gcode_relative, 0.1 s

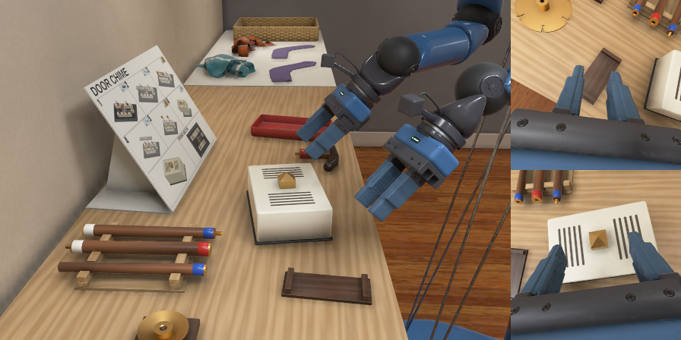R 445 3 159, 70 6 -71, 9 -100 0, 80. L 376 248 158, 68 20 -71, 28 -96 0, 32. Base. Camera 545 879 509, 1 -91 -42, -100 0 -1

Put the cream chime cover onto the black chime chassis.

M2
